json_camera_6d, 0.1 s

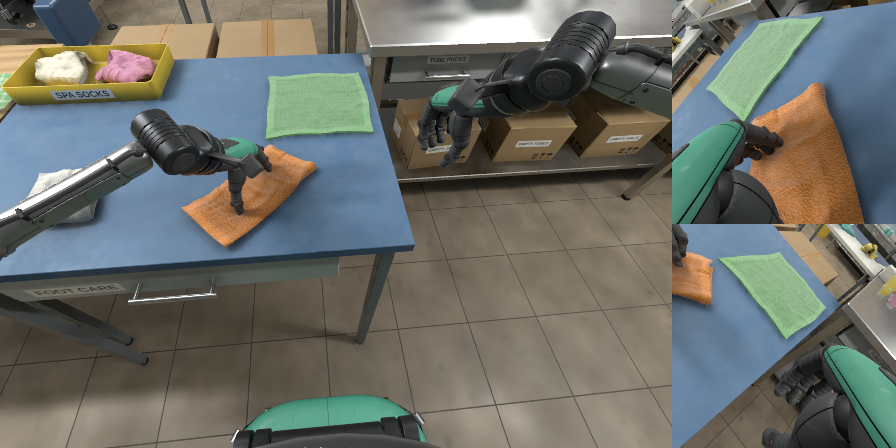R 167 -121 505, -1 58 82, -42 -74 52, 32, tips 15 23 124, 21 70 126, 4 70 125, -12 71 122, -27 72 109. L -162 -71 590, 0 55 83, -32 79 -53, 96, tips 16 7 123, 21 -106 124, 5 -106 125, -13 -107 121, -28 -103 103. Base. Head -5 47. Camera 1265, 1 -57 -82
{"right": {"position": [0.167, -0.121, 0.505], "rotation": [-0.905, 0.342, -0.252, -0.425, -0.742, 0.518], "gripper": 0.032, "thumb": [0.015, 0.023, 0.124], "index": [0.021, 0.070, 0.126], "middle": [0.004, 0.070, 0.125], "ring": [-0.012, 0.071, 0.122], "little": [-0.027, 0.072, 0.109]}, "left": {"position": [-0.162, -0.071, 0.590], "rotation": [0.947, 0.269, -0.177, -0.322, 0.788, -0.525], "gripper": 0.096, "thumb": [0.016, 0.007, 0.123], "index": [0.021, -0.106, 0.124], "middle": [0.005, -0.106, 0.125], "ring": [-0.013, -0.107, 0.121], "little": [-0.028, -0.103, 0.103]}, "base": [0.000, 0.000, 0.000], "head": [-0.080, 0.820]}

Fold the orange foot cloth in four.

{"right": {"position": [0.166, -0.121, 0.505], "rotation": [-0.906, 0.341, -0.251, -0.423, -0.742, 0.520], "gripper": 0.033, "thumb": [0.015, 0.023, 0.124], "index": [0.021, 0.070, 0.125], "middle": [0.004, 0.071, 0.125], "ring": [-0.012, 0.071, 0.122], "little": [-0.027, 0.072, 0.109]}, "left": {"position": [-0.180, -0.067, 0.590], "rotation": [0.975, 0.186, -0.120, -0.221, 0.812, -0.541], "gripper": 0.096, "thumb": [0.016, 0.007, 0.123], "index": [0.021, -0.105, 0.125], "middle": [0.005, -0.105, 0.125], "ring": [-0.013, -0.106, 0.121], "little": [-0.028, -0.104, 0.102]}, "base": [0.000, 0.000, 0.000], "head": [-0.080, 0.820]}
